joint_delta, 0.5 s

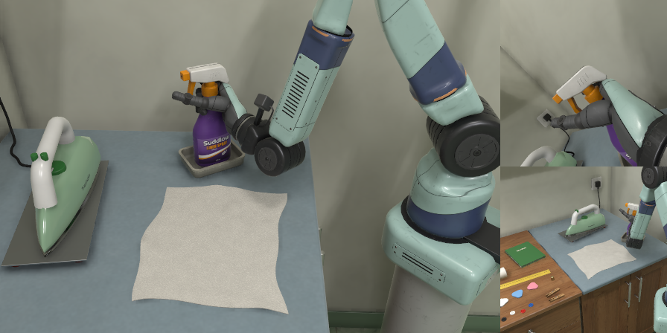R joints -44 35 0 128 39 -89 69, 481 283 164, 76 65 6, 62 -74 27, 48, tips 55 2 121, 23 96 127, 6 33 70, -8 27 74, -29 104 102. Camera -288 812 635, 60 -56 -57, -68 -73 0

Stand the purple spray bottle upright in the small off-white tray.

R500506500499500496504533t478488503i499509498m499559550r494558543l501500500
